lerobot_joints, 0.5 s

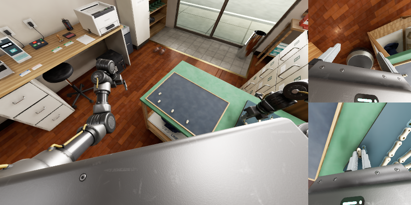R joints 88 99 -117 107 -62 -8 -76, 245 -620 54, 0 0 -100, -13 -99 0, 13. L joints 38 -10 1 74 -20 -114 24, 613 154 71, 0 0 -100, 0 -100 0, 110. Torso joints 760. Base. Camera 116 -14 659, 50 -10 -86, -20 -98 0
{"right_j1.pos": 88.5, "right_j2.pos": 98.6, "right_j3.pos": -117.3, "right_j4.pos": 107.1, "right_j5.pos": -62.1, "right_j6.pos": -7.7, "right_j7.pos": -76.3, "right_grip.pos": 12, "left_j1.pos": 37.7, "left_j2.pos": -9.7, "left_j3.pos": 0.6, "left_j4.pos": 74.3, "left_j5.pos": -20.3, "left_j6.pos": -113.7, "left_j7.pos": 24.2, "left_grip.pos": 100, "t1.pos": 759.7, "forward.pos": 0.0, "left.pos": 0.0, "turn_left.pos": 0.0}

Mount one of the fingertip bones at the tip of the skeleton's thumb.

{"right_j1.pos": 87.2, "right_j2.pos": 99.2, "right_j3.pos": -118.1, "right_j4.pos": 104.4, "right_j5.pos": -59.9, "right_j6.pos": -7.0, "right_j7.pos": -81.3, "right_grip.pos": 0, "left_j1.pos": 37.7, "left_j2.pos": -9.7, "left_j3.pos": 0.6, "left_j4.pos": 74.3, "left_j5.pos": -20.3, "left_j6.pos": -113.7, "left_j7.pos": 24.2, "left_grip.pos": 100, "t1.pos": 759.7, "forward.pos": 0.0, "left.pos": -0.1, "turn_left.pos": 0.0}
